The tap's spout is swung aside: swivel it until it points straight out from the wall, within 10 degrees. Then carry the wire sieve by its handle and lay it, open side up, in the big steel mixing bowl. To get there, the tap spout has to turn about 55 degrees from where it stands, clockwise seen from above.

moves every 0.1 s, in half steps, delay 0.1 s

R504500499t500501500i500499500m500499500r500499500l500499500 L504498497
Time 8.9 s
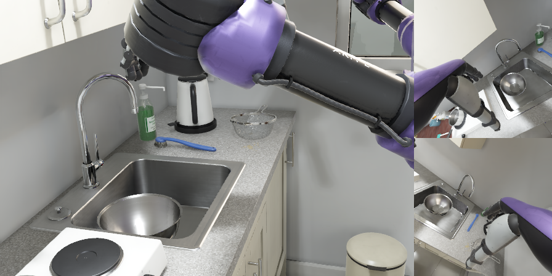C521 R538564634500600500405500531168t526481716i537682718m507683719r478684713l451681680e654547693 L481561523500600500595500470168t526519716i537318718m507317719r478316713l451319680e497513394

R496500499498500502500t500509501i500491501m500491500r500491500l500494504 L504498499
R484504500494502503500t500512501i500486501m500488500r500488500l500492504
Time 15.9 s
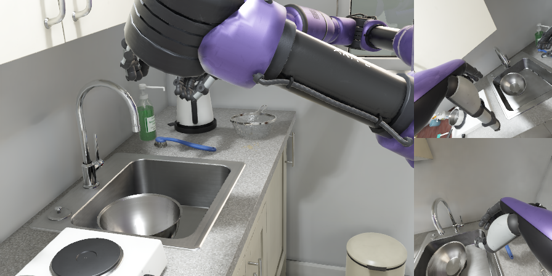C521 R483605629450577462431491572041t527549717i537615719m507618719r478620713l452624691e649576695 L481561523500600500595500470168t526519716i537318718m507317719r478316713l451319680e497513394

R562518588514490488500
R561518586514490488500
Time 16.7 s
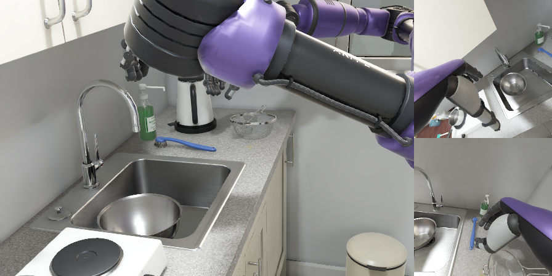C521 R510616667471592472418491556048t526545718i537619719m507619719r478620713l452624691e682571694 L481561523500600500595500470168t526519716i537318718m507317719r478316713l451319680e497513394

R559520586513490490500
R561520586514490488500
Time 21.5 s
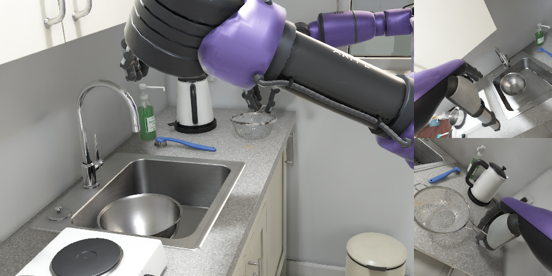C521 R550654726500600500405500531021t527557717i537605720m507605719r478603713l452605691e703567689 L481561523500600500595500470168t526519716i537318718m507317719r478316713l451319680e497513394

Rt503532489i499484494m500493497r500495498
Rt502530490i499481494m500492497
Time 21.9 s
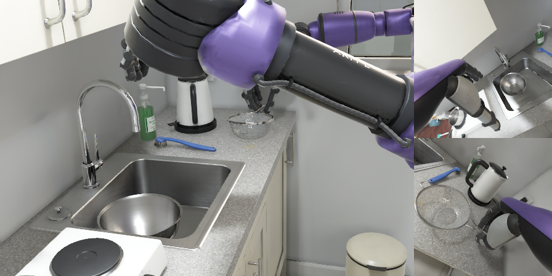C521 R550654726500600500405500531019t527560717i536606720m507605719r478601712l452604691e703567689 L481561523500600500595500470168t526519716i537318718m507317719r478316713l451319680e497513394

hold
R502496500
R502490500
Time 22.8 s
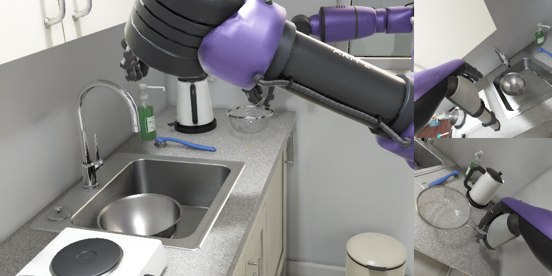C521 R550644725500600501405500531019t528560717i536606720m507604719r478601712l452604691e704567688 L481561523500600500595500470168t526519716i537318718m507317719r478316713l451319680e497513394

R502472502
R502486500
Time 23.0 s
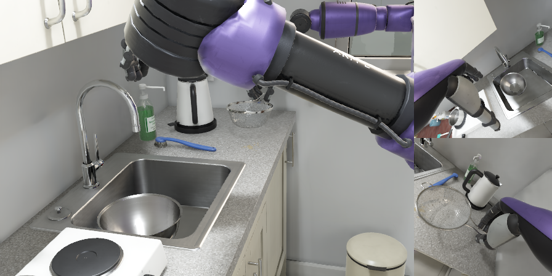C521 R550640726500600501405500531019t527560717i536606720m507604719r478601712l452604691e704567688 L481561523500600500595500470168t526519716i537318718m507317719r478316713l451319680e497513394

hold
hold
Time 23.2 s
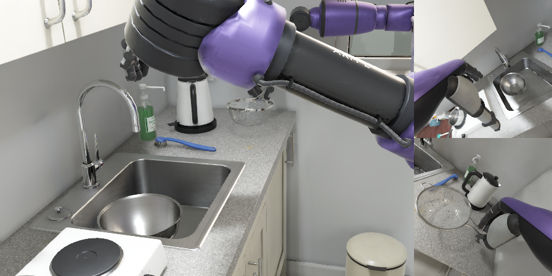C521 R550639726500600500405500531019t527560717i536606720m507604719r478601712l452604691e704567688 L481562523500600500595500470168t526519716i537318718m507317719r478316713l451319680e497513394

hold
R496496488
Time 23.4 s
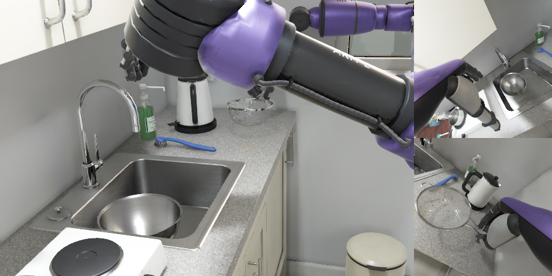C521 R550639726500600500405500531019t527560717i536606720m507604719r478601712l452604691e704567688 L481562523500600500595500470168t526519716i537318718m507317719r478316713l451319680e497513394

R486492476
R473488455502502500500
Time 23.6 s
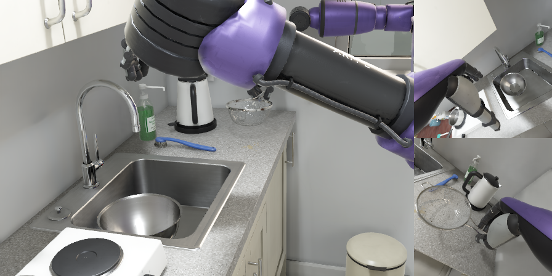C521 R548639723500600500405500531019t527560717i536606720m507604719r478601712l452604691e703567689 L481561523500600500595500470168t526519716i537318718m507317719r478316713l451319680e497513394

R461486439
R450484423502500500500t499530490
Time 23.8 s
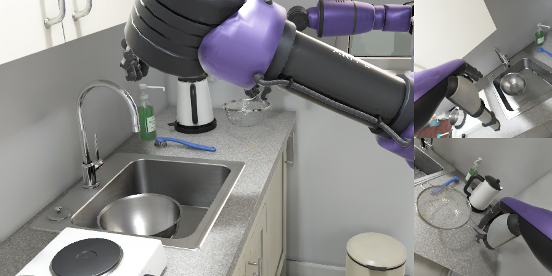C521 R544637717500600501405500532019t527560717i536606720m507604719r478601712l452604691e700567690 L481561523500600500595500470168t526519716i537318718m507317719r478316713l451319680e497513394

R445482413504502497500
R440482408
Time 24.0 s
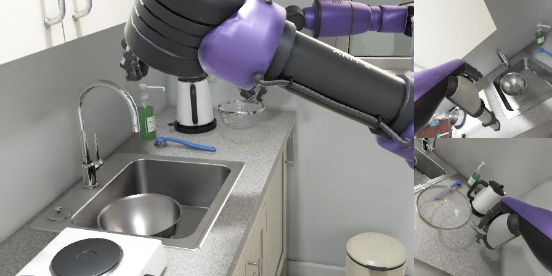C521 R538636708501600503406500534019t527559717i536606720m507605719r478601712l452604691e695569691 L481561523500600500595500470168t526519716i537318718m507317719r478316713l451319680e497513394

R439484406502500500500e394520522
R439488406504500497500e390516521
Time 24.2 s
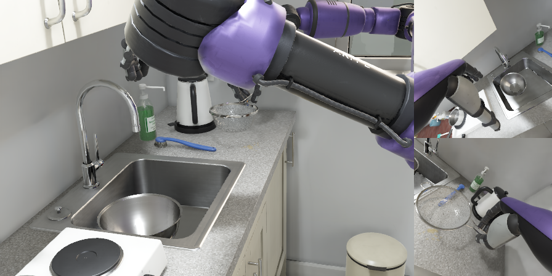C521 R531635699502600504406500535019t527560717i536606720m507605719r478601712l452604691e687570693 L481562523500600500595500470168t526519716i537318718m507317719r478316713l451319680e497513394

R440490408504502497500e379516516
R437496406504502497500e376520512
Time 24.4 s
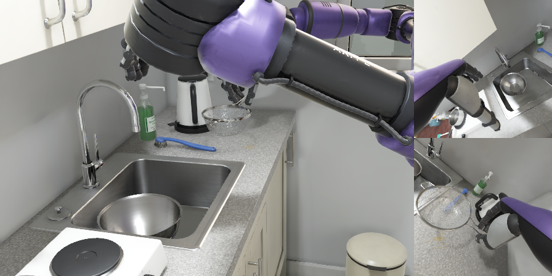C521 R525634689503600506407500536019t527560717i536606720m507605719r478601712l452604691e678571695 L481561523500600500595500470168t526519716i537318718m507317719r478316713l451319680e497513394

R437500406504500497500e374522507
R439502406506500497500e369518501
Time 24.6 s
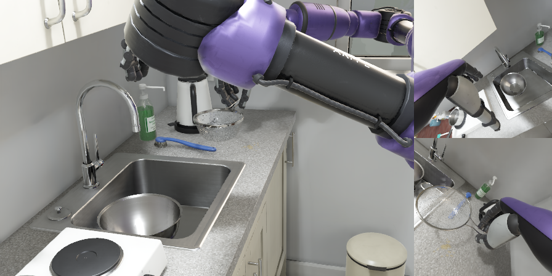C521 R518634679504600508407501537019t527560717i536606720m507605719r478601712l452604691e667573695 L481562523500600500595500470168t526519716i537318718m507317719r478316713l451319680e497513394

R439504406506502497500
R439508406506502497500t498529490
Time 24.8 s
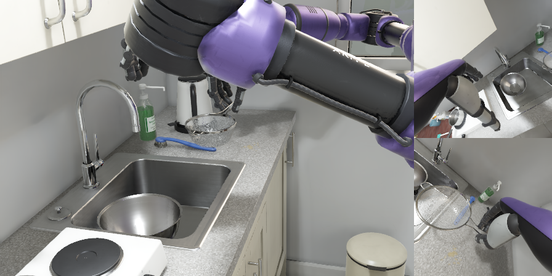C521 R511634670505599511408501539019t527560717i536606720m507605719r478601712l452604691e654574695 L481561523500600500595500470168t526519716i537318718m507317719r478316713l451319680e497513394

R437512406506502497500
R438518408506502497500e360518472
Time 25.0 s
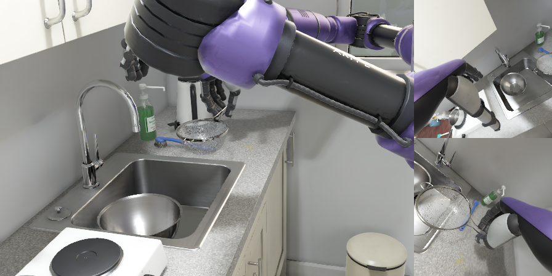C521 R504636660507599513409501541019t527559717i536606719m507605719r478601712l452604691e641576694 L481561523500600500595500470168t526519716i537318718m507317719r478316713l451319680e497513394

R438520408506502497500e361516464
R440520410508502497500e360518454
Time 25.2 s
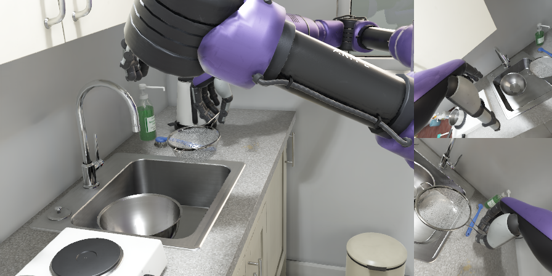C521 R497638651509598516409501542019t527559717i536606719m507605719r478601712l452604691e628577691 L481561523500600500595500470168t526519716i537318718m507317719r478316713l451319680e497513394

R440522410508504497500e360520446
R440528410508504497500e366520439
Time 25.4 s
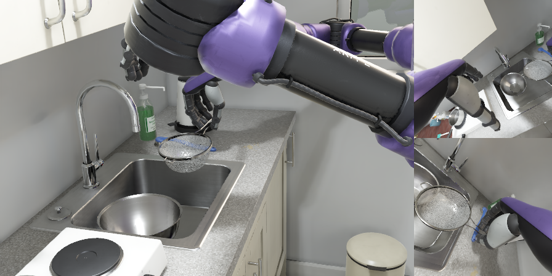C521 R491641641511598518410502545019t527559717i536606719m507605719r478601712l452604691e614578686 L481562523500600500595500470168t526519716i537318718m507317719r478316713l451319680e497513394

R440532410508504497500e371518432
R440534412508504499500
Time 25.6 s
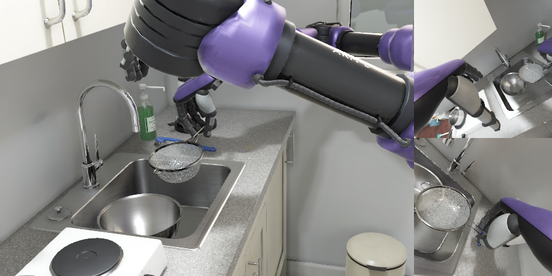C521 R484645632514597521412503547019t527559717i536606719m507605719r478601712l452604691e601579679 L481562523500600500595500470168t526519716i537318718m507317719r478316713l451319680e497513394

R441536414508502499500
R443540416508502499500
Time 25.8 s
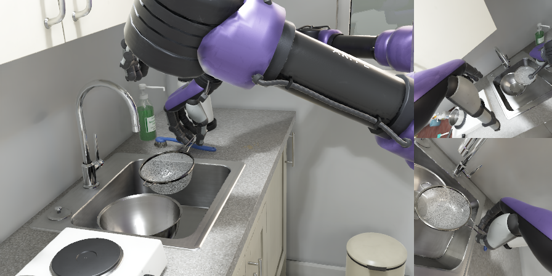C521 R478648623517596524413503549019t527559717i536606719m507605719r478601712l452604691e589581671 L481561523500600500595500470168t526519716i537318718m507317719r478316713l451319680e497513394

R443544417508504499500e397526408
R448548425508502499500e410526410
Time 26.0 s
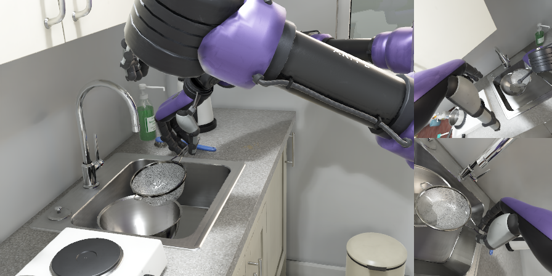C521 R471653615520594526414504551019t527559717i536606719m507605719r478601712l452604691e578583662 L481562523500600500595500470168t526519716i537318718m507317719r478316713l451319680e497513394

R456554434508500499500e425530416
R468562450508500501500e445534431
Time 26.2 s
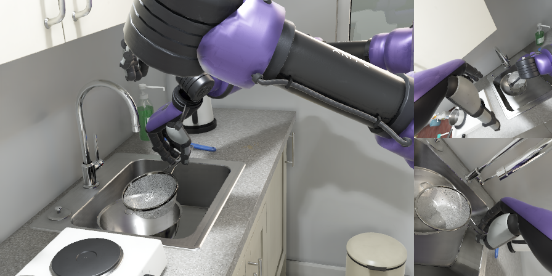C521 R466659607523593529415505552019t527559717i536606719m507605719r478601712l452604691e569585653 L481562523500600500595500470168t526519716i537318718m507317719r478316713l451319680e497513394

R476564463509498503500
R487560478505498503500
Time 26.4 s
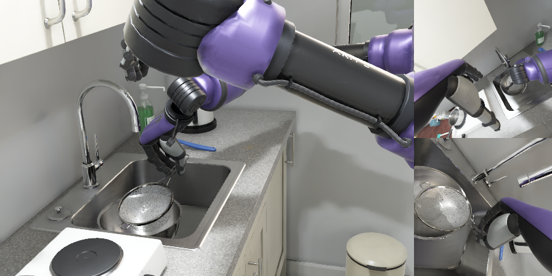C521 R463666603524591533415504553019t527559717i536606719m507605719r478601712l452604691e564588646 L481562523500600500595500470168t526519716i537318718m507317719r478316713l451319680e497513394

R494552487501498504500
R499540496499498504500
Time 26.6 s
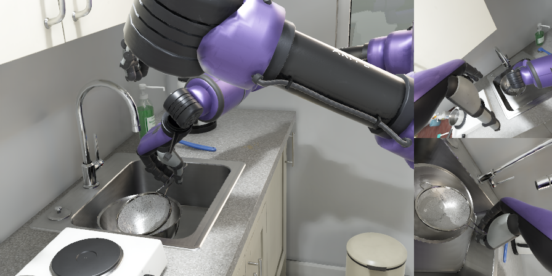C521 R462672601525591534415503553019t527559717i536606719m507605719r478601712l452604691e563591643 L481562523500600500595500470168t526519716i537318718m507317719r478316713l451319680e497513394

R502528502
R502518502t497529490i500481493m501493497
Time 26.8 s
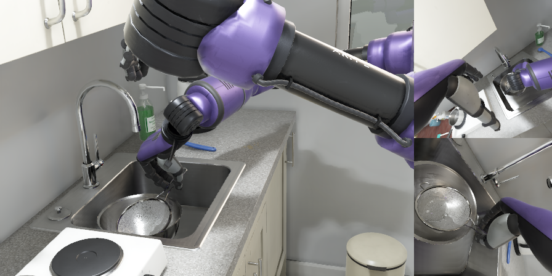C521 R462675602524591535415503552019t527559717i536606719m507605719r478601712l452604691e563593643 L481561523500600500595500470168t526519716i537318718m507317719r478316713l451319680e497513394

R504512499
hold
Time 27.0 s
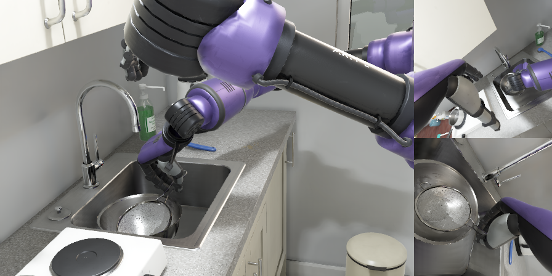C521 R462677601524591534415502552019t526559717i537605719m507605719r478601712l452604691e563594643 L481561523500600500595500470168t526519716i537318718m507317719r478316713l451319680e497513394

hold
hold
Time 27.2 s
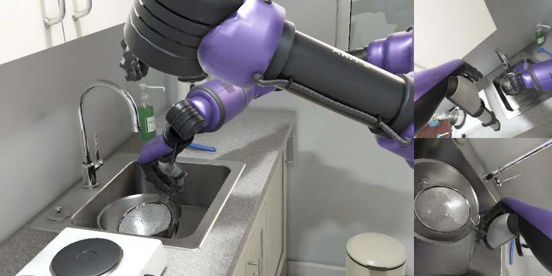C521 R462677601523591534415502552019t526559717i537605719m507605719r478601712l452604691e563594643 L481562523500600500595500470168t526519716i537318718m507317719r478316713l451319680e497513394

R502498500500500500500t498515495i499491497m500496498r500498500
R502498500t501500500i500499500m500499500r500499500
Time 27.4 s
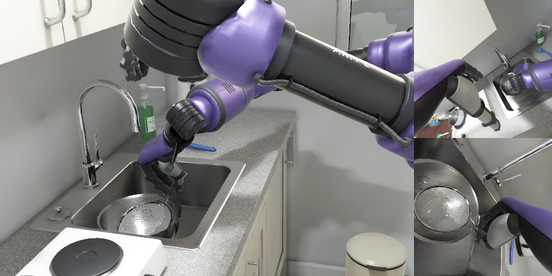C521 R462677602523591534415502552020t526559717i537605719m507605719r478602713l452604691e563594643 L481561523500600500595500470168t526519716i537318718m507317719r478316713l451319680e497513394

Rt500499500i500501500m500501500r500501500l500502500
R502496500t500498500i500503500m500503500r500503500l500503500
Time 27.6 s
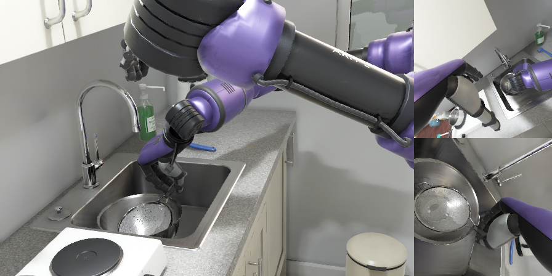C521 R462677602523591535415502552023t527556718i537606720m507605719r478602713l452605691e563594643 L481562523500600500595500470168t526519716i537318718m507317719r478316713l451319680e497513394

Rt499498500i500504500m500504500r500505500l500505500
Rt499493500i500508500m500508500r500512500l500512500
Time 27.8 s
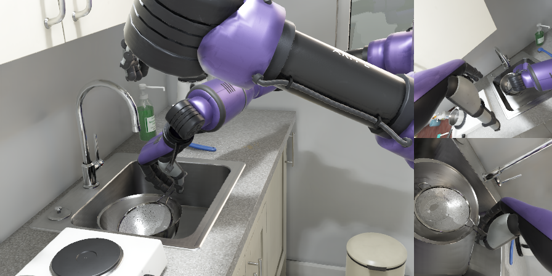C521 R462677602523591534415502552026t526556718i537608719m507608719r478604713l452607691e563594643 L481561523500600500595500470168t526519716i537318718m507317719r478316713l451319680e497513394

Rt500493500m500507500r500512500l500512500
hold
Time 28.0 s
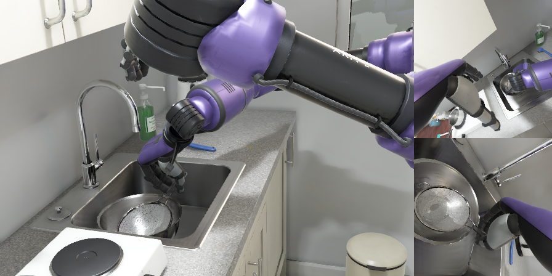C521 R462677602523591534414502552037t526550718i537614719m507613719r478613713l452617691e564594644 L481562523500600500595500470168t526519716i537318718m507317719r478316713l451319680e497513394

hold
hold
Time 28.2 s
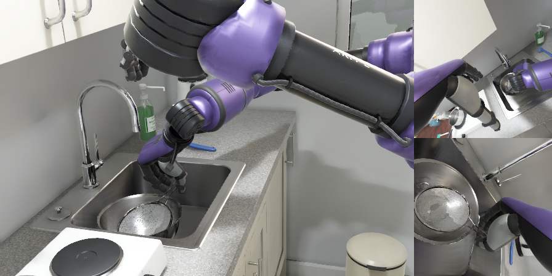C521 R462677602523591534415502552040t526549718i537615720m507615719r478616713l452619691e564594644 L481561523500600500595500470168t526519716i537318718m507317719r478316713l451319680e497513394

R502494500
R502486500
R502472500e491488491
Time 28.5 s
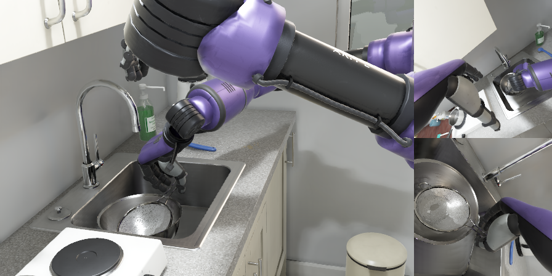C521 R462676602523591534415502552040t526549718i537615720m507615719r478616713l452619691e564594644 L481562523500600500595500470168t526519716i537318718m507317719r478316713l451319680e497513394

R504456499m500501500e491480493
R507442507e493478497
